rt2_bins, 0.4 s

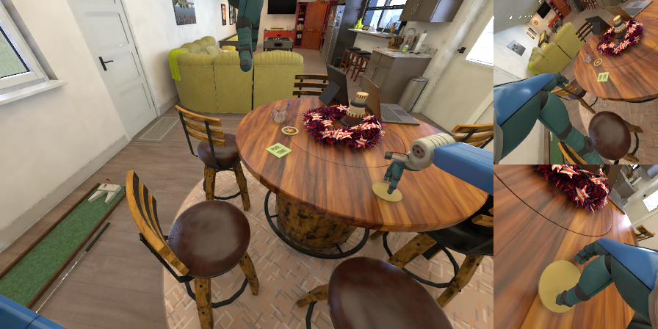R 657 -509 32, -14 7 -99, 88 -45 -16, 80, tips 15 -1 124, 21 94 126, 4 95 125. L 479 18 467, 0 0 -100, -100 0 0, 96, tips 16 36 106, 21 -130 107, 4 -131 108. Base. Head 3 39. Camera 125 2 530, 78 4 -62, 5 -100 0

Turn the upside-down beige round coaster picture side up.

0 108 138 126 128 128 128 41 128 128 128 128 128 128 128 128 128 128 128 128 128 128 128 0 128 128 128 128 128 128 128 128 128 128 128 128 128 128
